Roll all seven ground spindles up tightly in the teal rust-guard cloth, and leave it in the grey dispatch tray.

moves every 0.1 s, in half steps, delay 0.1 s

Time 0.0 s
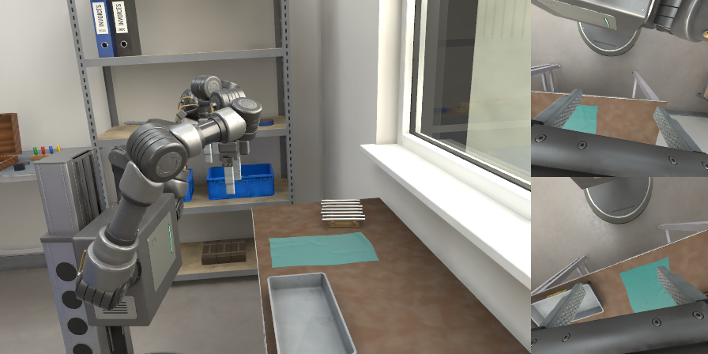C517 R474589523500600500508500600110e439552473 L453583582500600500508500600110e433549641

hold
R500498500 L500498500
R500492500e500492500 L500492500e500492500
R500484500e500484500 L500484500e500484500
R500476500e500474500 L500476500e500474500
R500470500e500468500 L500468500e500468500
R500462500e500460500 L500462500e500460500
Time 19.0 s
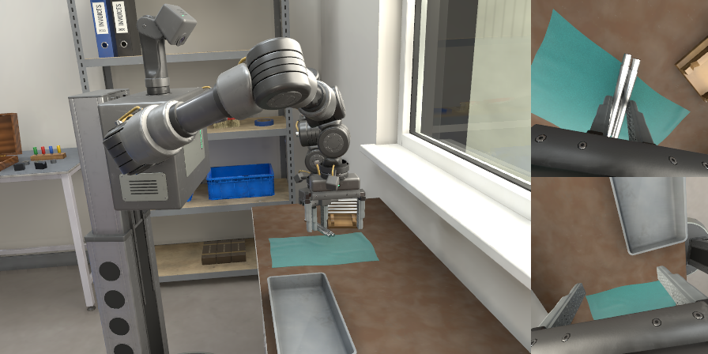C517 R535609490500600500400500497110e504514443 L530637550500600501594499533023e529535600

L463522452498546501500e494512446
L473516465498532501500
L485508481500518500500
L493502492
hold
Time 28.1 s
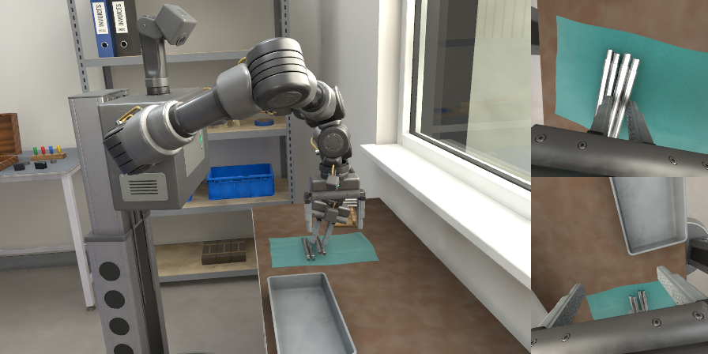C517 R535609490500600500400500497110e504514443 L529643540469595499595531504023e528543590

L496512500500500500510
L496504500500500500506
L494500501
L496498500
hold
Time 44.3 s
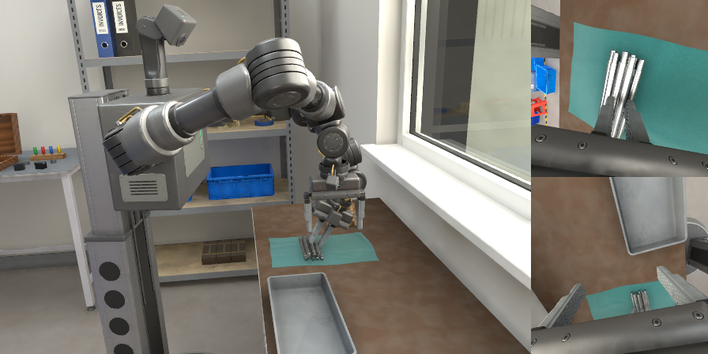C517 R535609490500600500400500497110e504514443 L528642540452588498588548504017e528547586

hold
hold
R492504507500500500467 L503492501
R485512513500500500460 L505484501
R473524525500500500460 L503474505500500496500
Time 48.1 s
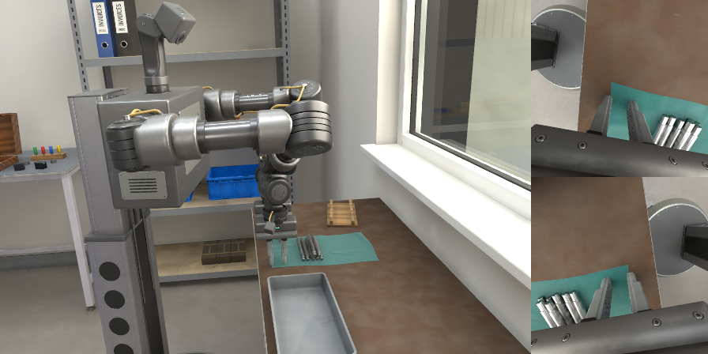C517 R500647522500600500400500496024e519544474 L499647557501600500600499505024e529543596

R506506499500500500490 L507506500500500500490
R509506499500500500490 L509506499501500502491
R509506499500500500493 L510504501501500502493
R512506500 L510504501500500500500
R509506499500500500495 L510506501500500500495
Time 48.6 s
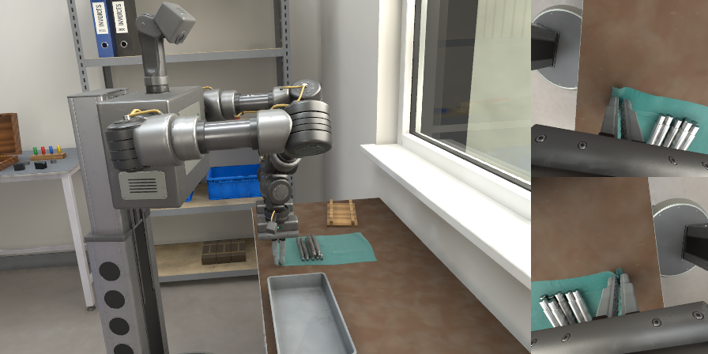C517 R501647522500600500400501495006e519544474 L500647557500600500600500504006e530543597

R511504498 L510506501
R509506499 L510506501
hold
L505504501
hold
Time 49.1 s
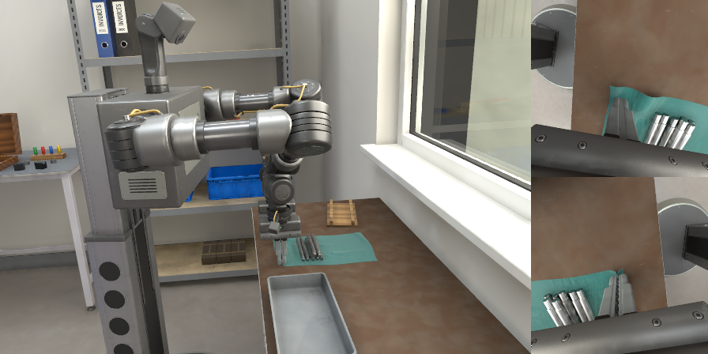C517 R503647522500600500400500495002e519544473 L501647556500600500600500504000e530543598

hold
L501496502
L500488500500500500524
L500488500
hold
L500498500
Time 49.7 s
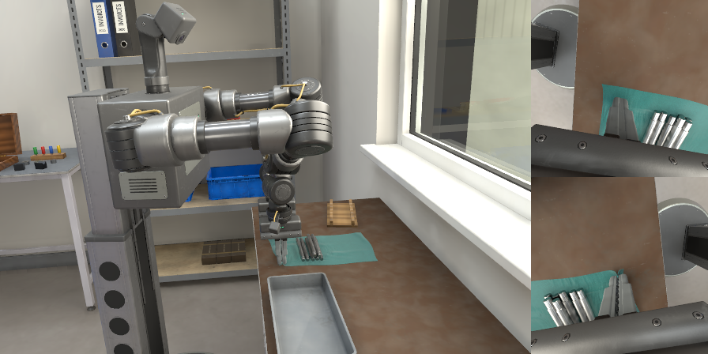C517 R503647522500600500400500495002e519544473 L501645557500600500600500504000e530541598

hold
hold
hold
hold
hold
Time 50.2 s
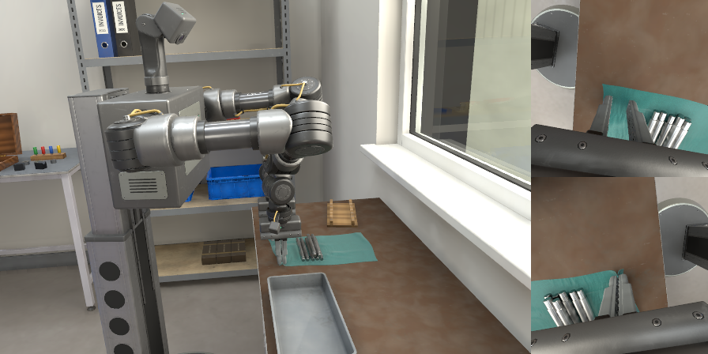C517 R503647522500600500400500495002e519544473 L501645557500600500600500504024e530541598

L500504500
L500506500
L500508500
L500508500
hold
hold
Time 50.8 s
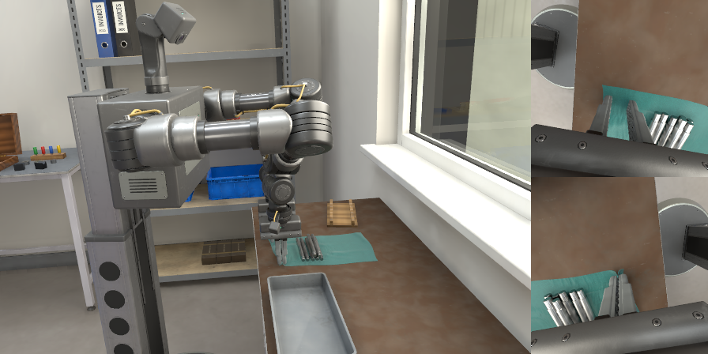C517 R503647522500600500400500495002e519544473 L501646557500600500600500504024e530543598

hold
L500502500
L500504500
L500506500
L500506500
L503506501500500500490
L505506501500500500490
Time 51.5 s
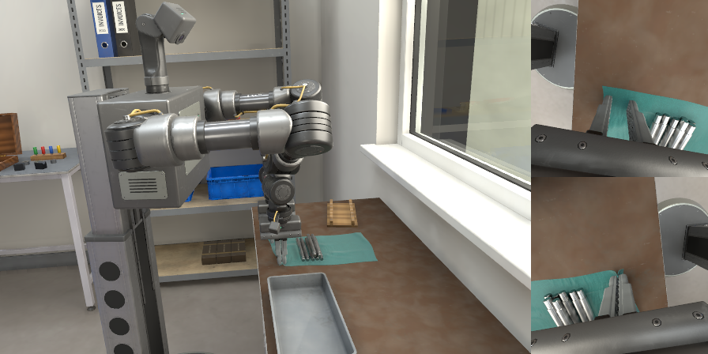C517 R503647522501600500400501495002e519544473 L501647557500600500600500504024e530543598

L510506501500500500490
L512506500500500500490
L510506501500500500493
L510506501
L508506502500500500495
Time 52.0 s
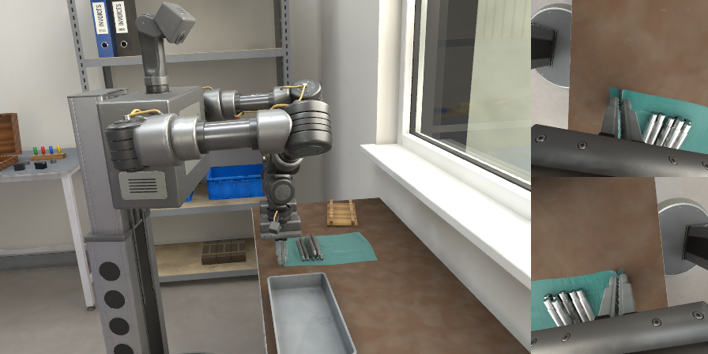C517 R503647522501600500400501495002e519544473 L503647557500600500600500504005e530543599

L510506501
L510506501
hold
hold
hold
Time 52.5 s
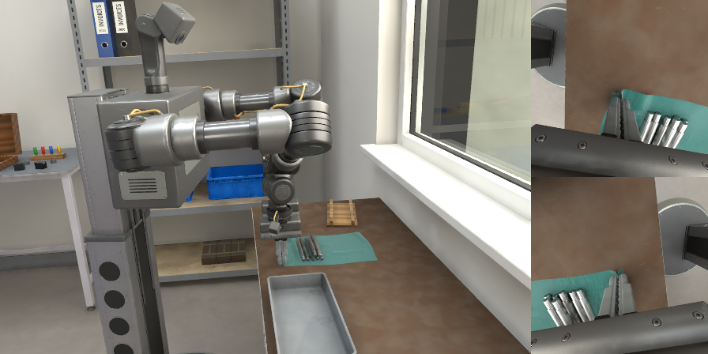C517 R503647522501600500400501495002e519544473 L504647557500600500600500504002e530543600

R503500501 L498500501
R504492500 L496492500
R505480501 L495480499
R505466501 L495466499
R512456500 L504456500
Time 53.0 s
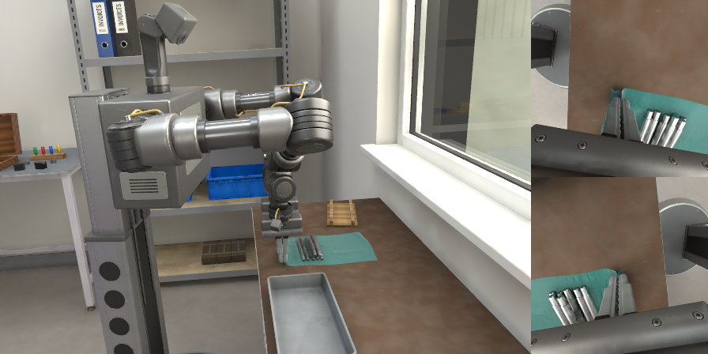C517 R504643522500600500400501495002e519541473 L503643557500600500600500504002e530540600

R521454500 L514454501
R529454502 L526454501
R536456502 L533456502
R540458502 L540460502
R545466502 L543464503
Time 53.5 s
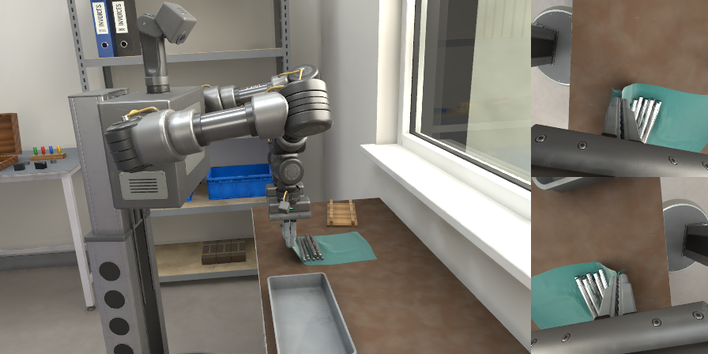C517 R511632522501600500400501495002e517531470 L510632557500600500600500504002e529530605

R550474503 L548472502
R552482502 L552482502e494480517
R557492502e497490506 L557492502
R557500502 L558500504
R555512503 L555510503
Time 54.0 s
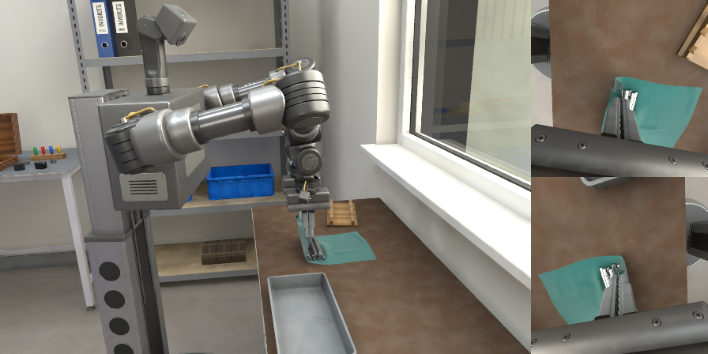C517 R525628523500600500400500495002e516528470 L524628557500600500600500504002e528526609

R549524501 L549524504
R545536502 L545534502
R536540502 L535540501
R526542501 L525540499
R517538502 L516538500
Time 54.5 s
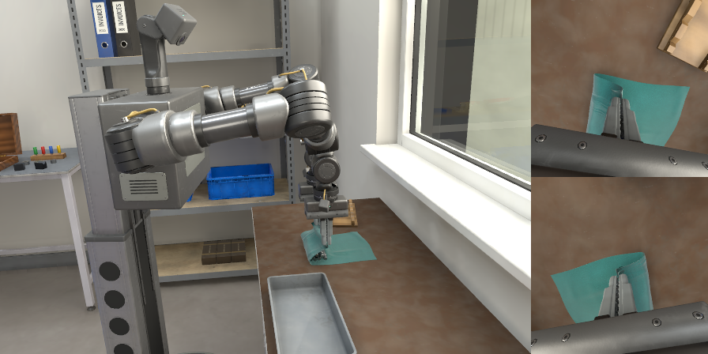C517 R535636523500600500400500495002e518535473 L534636558500600500600500504002e529534609

R508532502 L507530500
R504522500 L503522501
R502512499 L503512501
hold
hold
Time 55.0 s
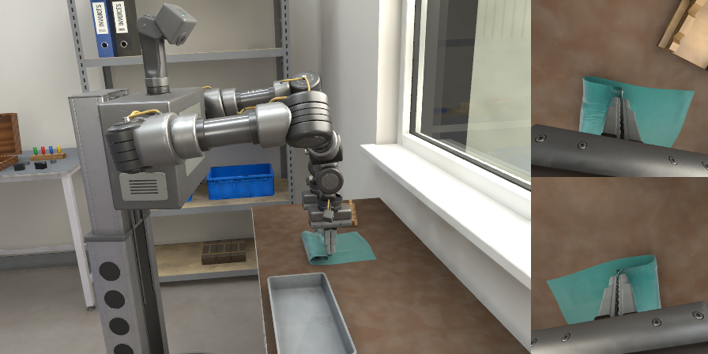C517 R537641523501600500400501495002e519539474 L535641558500600500600500504002e530538609

hold
hold
hold
hold
hold
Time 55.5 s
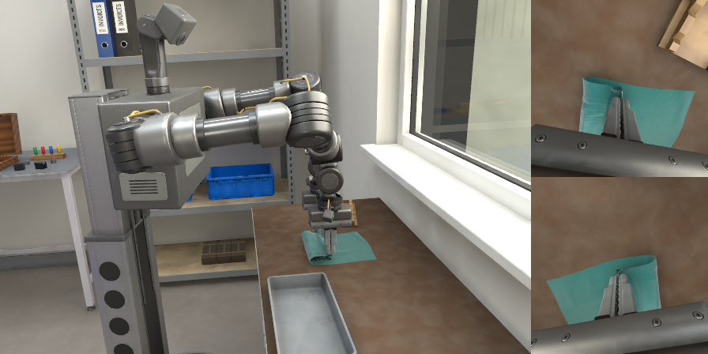C517 R537641523501600500400501495002e519539474 L535641558500600500600500504002e530538609

hold
hold
hold
R493486500 L493488500
R483472498 L484474500
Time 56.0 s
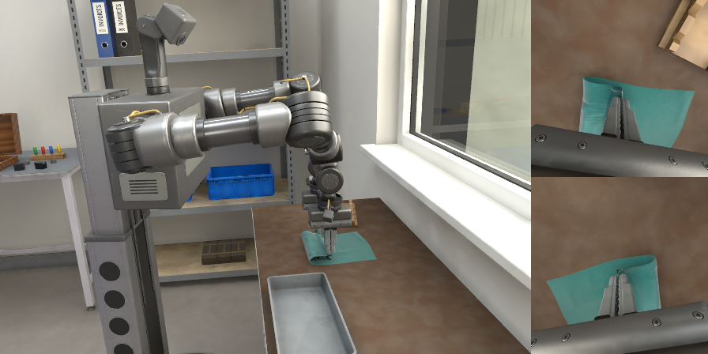C517 R536640523501600500400501495002e518539474 L535640558500600500600500504002e530537609

R468460497e494466490 L471460498
R455458498e492462491 L457456497e493460500
R444462500 L445462497
R436472498 L436474498
R432490495 L433490497
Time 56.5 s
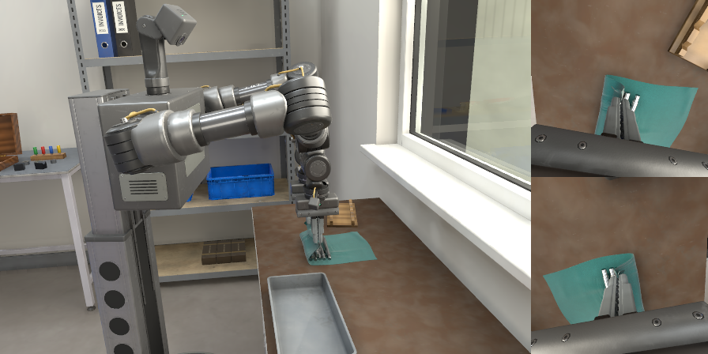C517 R525631523501600500400501495002e517531470 L523631557501600500600499504002e528529609

R431502496 L431502496
R431516496 L432516498
R436528498 L436526498
R443540498 L445538497
R452546498e507534517 L454546497e503536466
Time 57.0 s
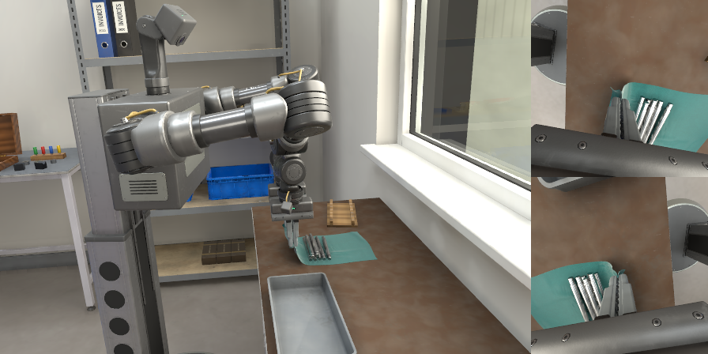C517 R508636522501600500400501495002e518535471 L507636557500600500600500504002e529534603

R464544498 L466546497
R474540499 L474540499
R484534500 L482532501
R491524501 L489524502
R496512500
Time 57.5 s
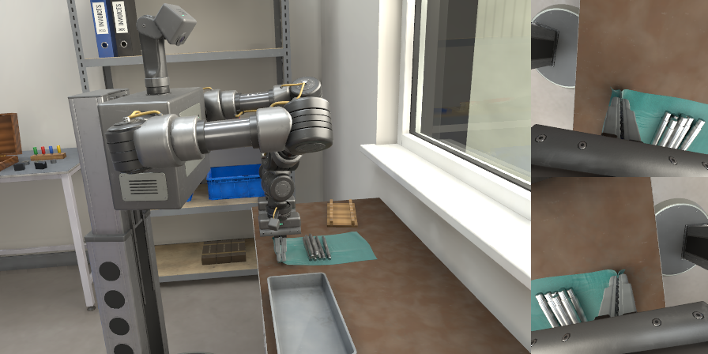C517 R502645522501600500400501495002e519543473 L501645557500600500600500504002e530542598

R497504499 L497504499
hold
hold
hold
hold
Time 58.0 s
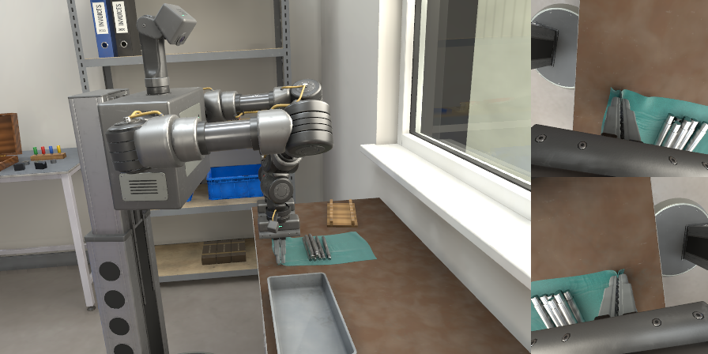C517 R502646522501600500400501495002e519544473 L501646556500600500600500504002e530543598

R500500500498500501514 L500500500500500500514
hold
hold
L498500501
hold
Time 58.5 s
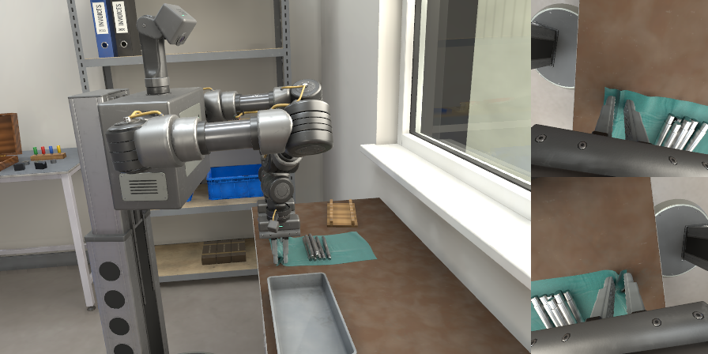C517 R502646522500600500400500495016e519544474 L501646556500600500600500504016e530543598

hold
R495500499 L496498500
R487498498 L488498500
R481494499 L480494498
R477486500 L476488498
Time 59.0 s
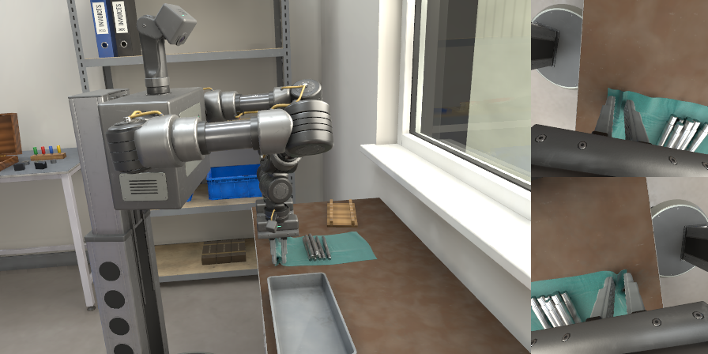C517 R500645522500600500400500495016e519543474 L499646556500600500600500504016e530543597

R481476495 L482476497
R493464488 L493468495502500499500
R509456472500502500508 L511468487501500497484
R522452450 L529472478501500495500
R530456436 L551480468500500493500
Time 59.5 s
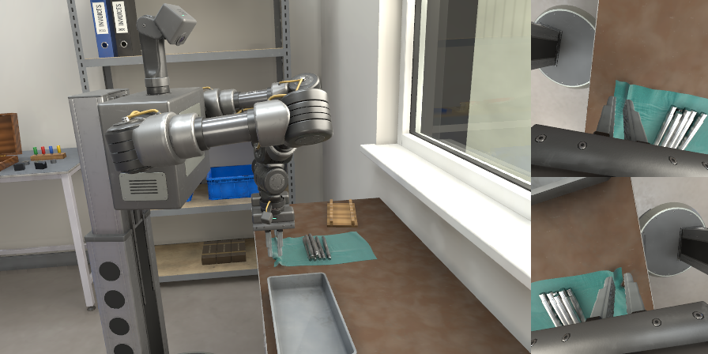C517 R500636516500600500400500496024e517536468 L499639554502600500600498504000e528537594

R533460430e476456410 L568488458501500490500
R533468433e473464418 L579494452500500488500
R529476442e475474429 L579500452500500488500
R524482454500500500500e478484446 L571502459500500488500
R516490468e484490465 L555504468499500491500
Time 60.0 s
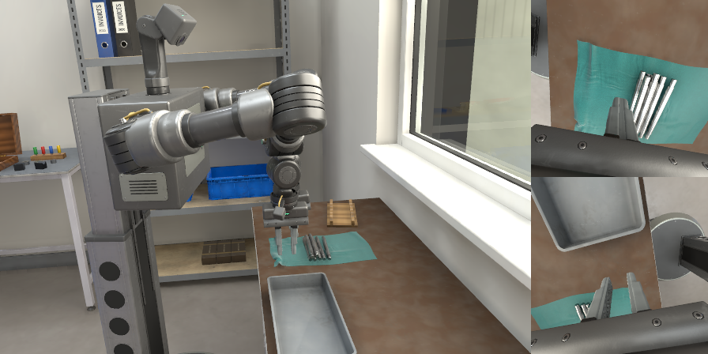C517 R507629501500600500400500496024e511528449 L517637543511599501599489504000e527535589

R508494482 L536502479499500494500
R503498494 L517502493
hold
hold
hold
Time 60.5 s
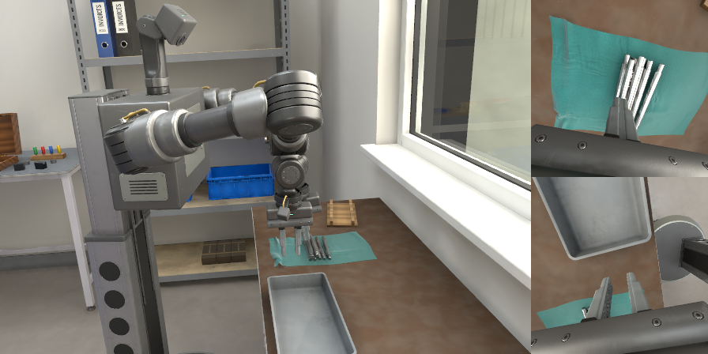C517 R508628498500600500400500496024e510527446 L522638540514599501599486504000e527535588

L513502499500500507500
L531504501500500516500
L548504502499500526500e507508528
L555506503497500532500e506510522
L552506502498500529500
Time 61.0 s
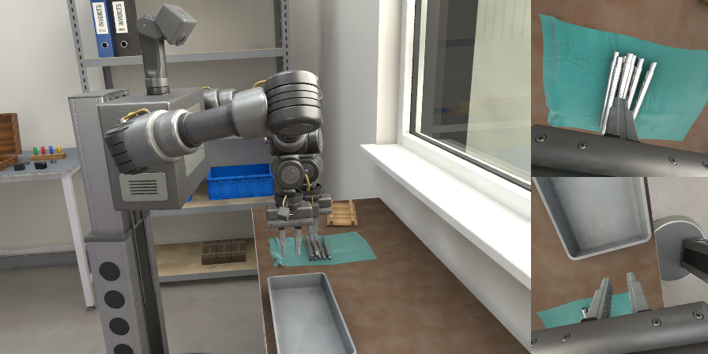C517 R508628498500600500400500496024e510527446 L530639541498600500600502505000e528537592

L541510499498500524500
L521514500499500514500
L507518500
L500518500
L500516500
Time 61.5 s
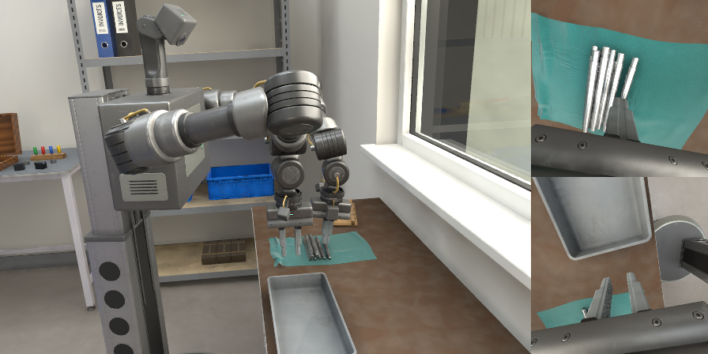C517 R508628498500600500400500496024e510527446 L536642541486599500599514504000e529542592

L503510501
L507504500
L514502501
L517502502
L517502502
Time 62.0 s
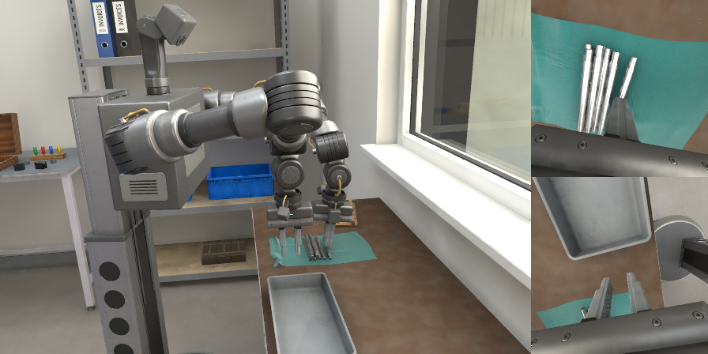C517 R508628498500600500400500496024e510527446 L538644541486599500599514505000e528543591

L516502500
L512500500
L507496500
L504492500
L503486501500500500510
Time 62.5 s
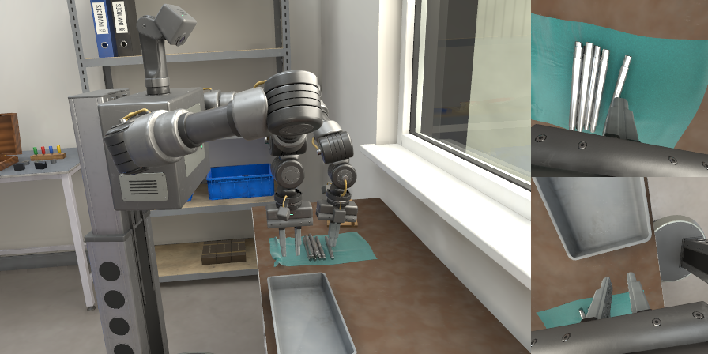C517 R508628498500600500400500496024e510527446 L541643541486599500599514505000e528543590

L497486499500500493500
L493488500501500486521
L488490500502500480500
L491490501501500481500
L494492501500500488500
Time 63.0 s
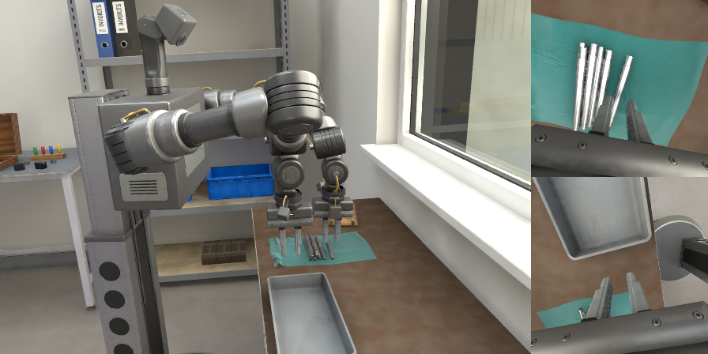C517 R508628498500600500400500496024e510527446 L539640541498600500600502505021e528539592

L498496501500500496500
L500500500
hold
hold
L497508499
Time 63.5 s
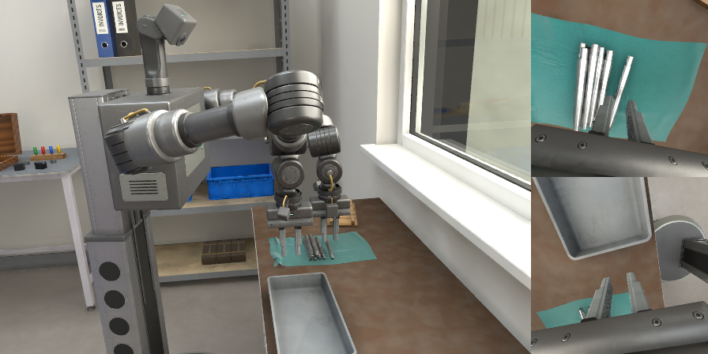C517 R508628498500600500400500496024e510527446 L539640541500600500600500505021e528538592

L497518499
L498524501
L501524502
L500520500
L500514500500500500479
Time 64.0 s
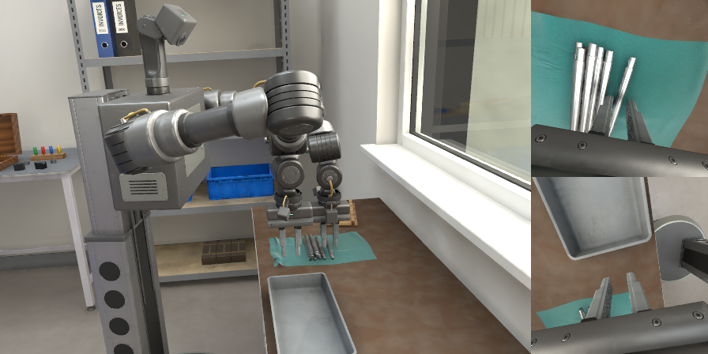C517 R508628498500600500400500496024e510527446 L539645541500600500600500505021e529543591

L500508500
hold
hold
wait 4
L498494501
L498486501500500504500
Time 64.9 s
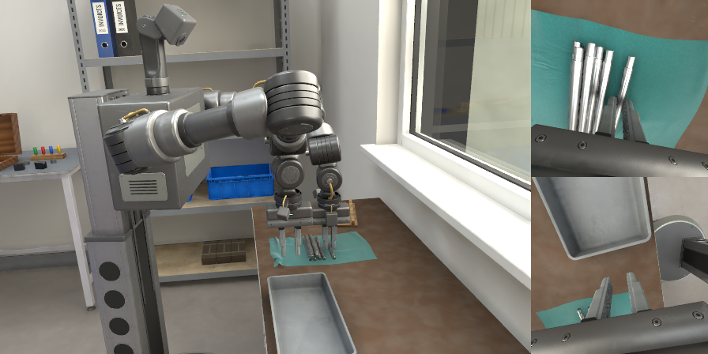C517 R508628498500600500400500496024e510527446 L539646541500600500600500505011e529543591

L496478500500500516500e499482503
L490476499498500529500
L483478498497500543500
L479484500498500552500
L479492500499500549500
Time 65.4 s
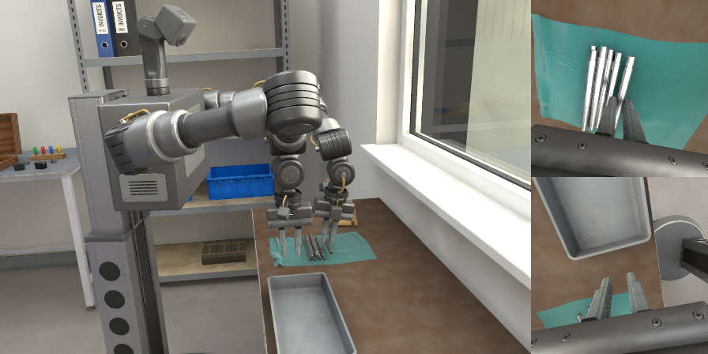C517 R508628498500600500400500496024e510527446 L536641541472596499596528504011e528543590

L477496497497500543500
L477504497499500526500
L480510498499500514500
L487512501
L491510501501500502510
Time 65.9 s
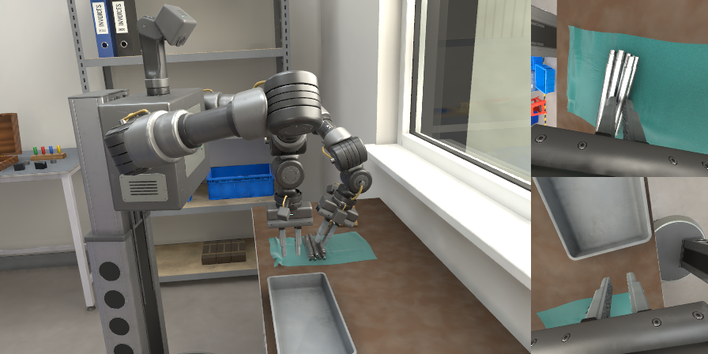C517 R508628498500600500400500496024e510527446 L531642540451587498587549504011e527549584

L496504500500500500506
L495500499
hold
hold
hold
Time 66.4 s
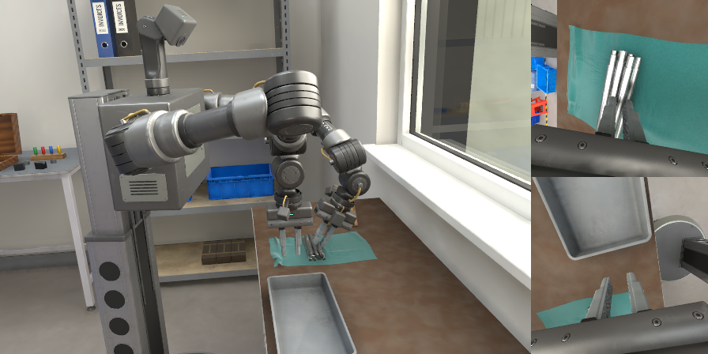C517 R508628498500600500400500496024e510527446 L530643540451587498587549504012e527549585

hold
hold
hold
R499502505 L503490501
R495504512 L505480504501500497503
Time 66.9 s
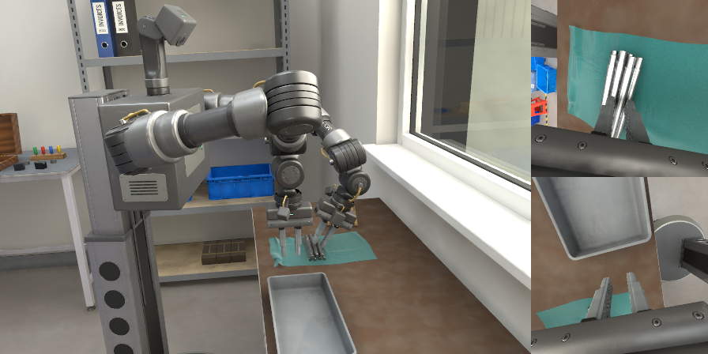C517 R508628498500600500400500496024e510527446 L530642540451587498587549504017e527549585

R492510523 L496472509500500493500
R487514533 L481472518501500486507
R483518547 L454480529500500477500e513464578
R481520555 L429490537500500468500
R479524559 L410498540501500462500
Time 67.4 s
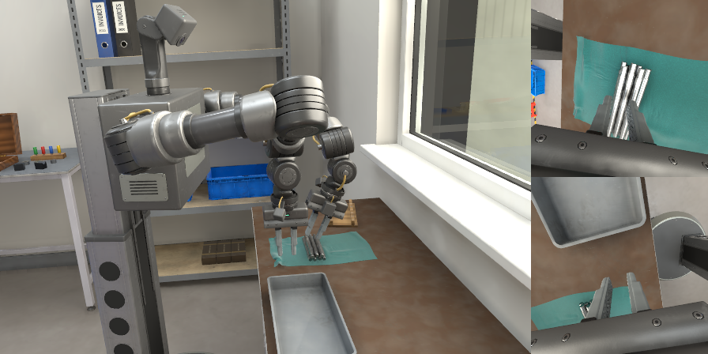C517 R505632508500600500400500496024e514531457 L522637546466594499594534504024e530541599

R477526555 L408506541501500462500
R480530549 L412514539502500464500
R484532544 L417518536503500468500
R488530535 L434518529502502476500e499506470
R490524527 L451516524501502481500e497502463
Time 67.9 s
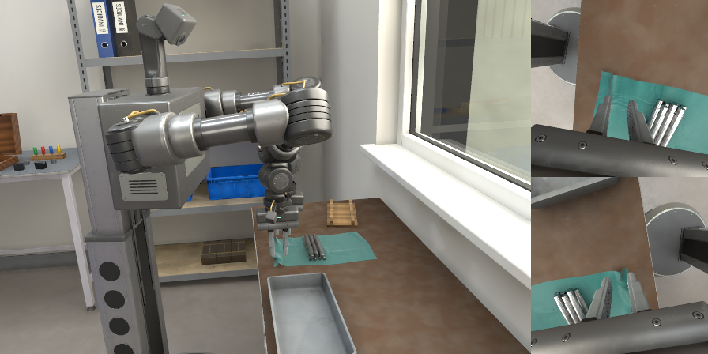C517 R501639520500600500400500496024e518538471 L502640555495600500600505505024e530541602

R494514513 L475510512e497498474
R499504505 L490504503e497500488
L499500498500500500500e500504500
L500498500
hold
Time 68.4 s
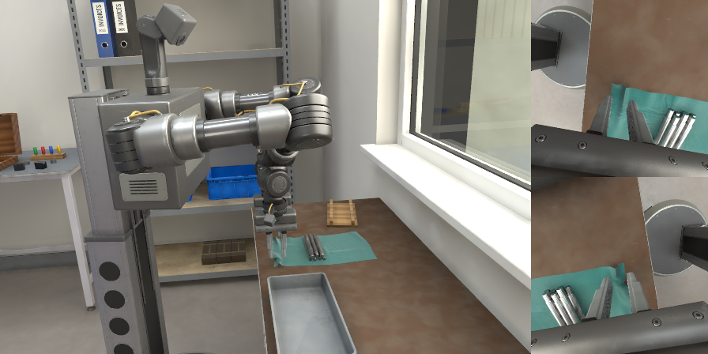C517 R500641522500600500400500496024e519540473 L498641556500600500600500504024e530542599

hold
R502508499 L500508500
R506516499 L500516500
R507522500 L498522501
R507520500 L498522501
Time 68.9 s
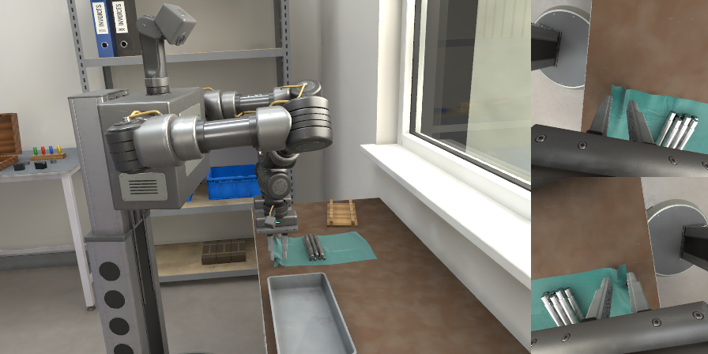C517 R501644522500600500400500496024e519543473 L498644557500600500600500504024e530544599

R503516501 L497518499
R500512500 L499512498
hold
R500502500 L500502500
hold
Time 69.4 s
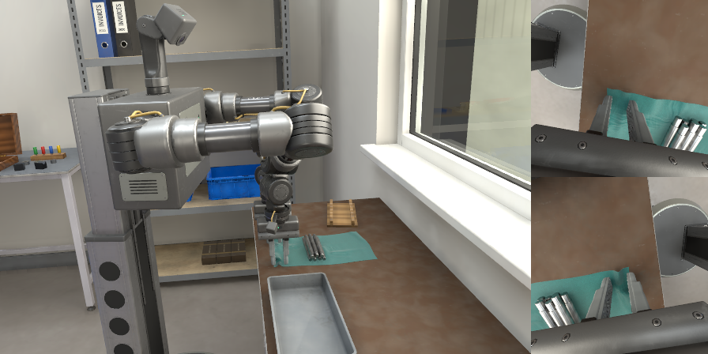C517 R501646522500600500400500496024e519545473 L498647556500600500600500504024e530547598

hold
hold
R500502500 L500502500
R500504500 L500504500
hold
R502506499500500500490 L500506500500500500490
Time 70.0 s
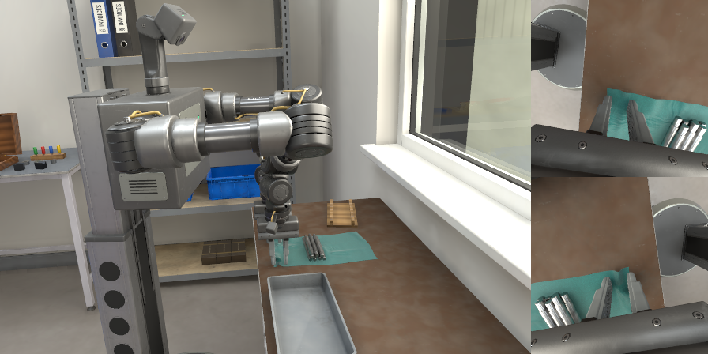C517 R501647522501600500400501496024e519545473 L498647557500600500600500504024e530547598

R504506500500500500490 L503506501500500500490
R507506500500500500490 L507506500500500500490
R509506499500500500497 L510506501501500502495
R512506500500500500493 L512504500500500500493
R512504500 L510506501
